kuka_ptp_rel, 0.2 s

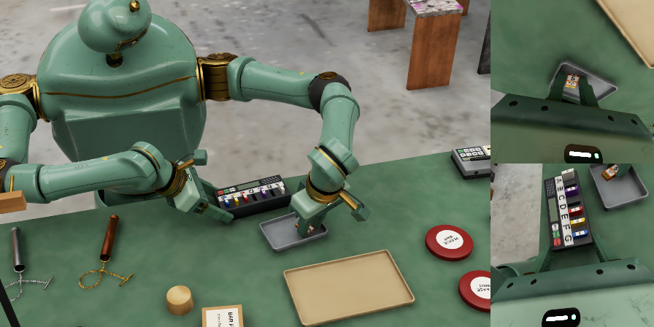R joints 113 2 -79 84 -96 69 -40, 520 194 881, -12 70 -71, 99 17 0, 70. L joints 130 48 -97 67 -123 139 -2, 613 362 879, -22 -13 -97, 50 -87 1, 27. Torso joints 95. Camera 1515 144 1801, -77 8 -63, 14 99 -4

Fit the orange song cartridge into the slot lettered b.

R: GRIP(59.1)
L: PTP_REL {A1 -0.14, A2 0.00, A3 0.10, A4 0.10, A5 0.06, A6 -0.10, A7 0.19}
L: GRIP(0.0)
